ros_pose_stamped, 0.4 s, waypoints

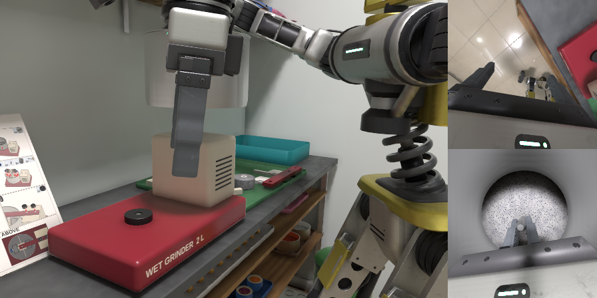R 415 -55 359, -14 27 -95, 89 46 0, 16. L 422 330 280, 10 1 -100, 10 -100 -1, 110. Base. Camera 404 670 348, -7 -98 -20, -100 6 3
right_pose: {position: {x: 0.4150, y: -0.0551, z: 0.3590}, orientation: {x: -0.514, y: -0.844, z: -0.079, w: 0.131}}
right_gripper: {position: 0.0157}
left_pose: {position: {x: 0.4221, y: 0.3303, z: 0.2795}, orientation: {x: -0.998, y: -0.048, z: -0.049, w: 0.005}}
left_gripper: {position: 0.1100}
base: {forward: 0.0000, left: 0.0000, turn_left: 0.000}

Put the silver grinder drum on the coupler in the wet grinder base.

right_pose: {position: {x: 0.4591, y: 0.0160, z: 0.3297}, orientation: {x: -0.515, y: -0.844, z: -0.076, w: 0.126}}
right_gripper: {position: 0.0000}
left_pose: {position: {x: 0.4203, y: 0.3313, z: 0.2795}, orientation: {x: -0.997, y: -0.049, z: -0.052, w: 0.001}}
